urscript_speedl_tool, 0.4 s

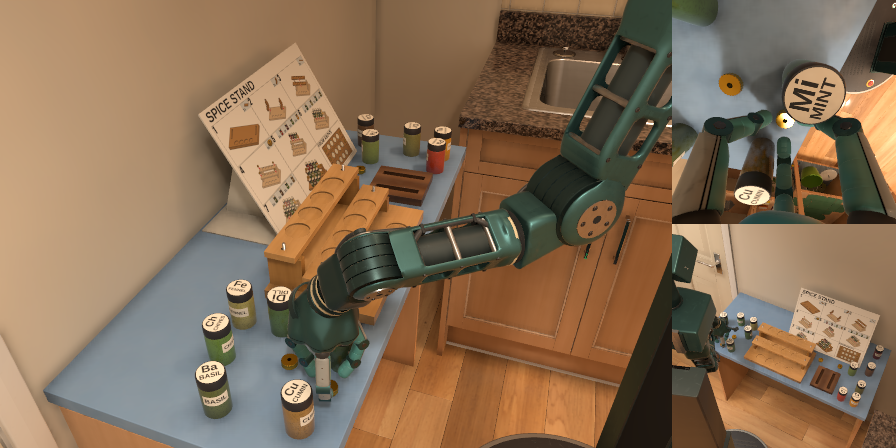R -30 645 545, 1 100 0, 84 -1 -55, 33, tips 0 -25 153, 22 13 152, -21 12 152. Base. Camera 680, -2 57 82, 100 3 0

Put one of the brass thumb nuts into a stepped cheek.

speedl(in_tool([0.000, 0.000, 0.041, 0.00, 0.00, 0.00]), a=5)
rq_move(197)
set_thumb([0.000, 0.000, 0.000])
set_index([0.000, 0.000, 0.000])
set_middle([0.000, 0.000, 0.000])
set_base([0.000, 0.000, 0.000])
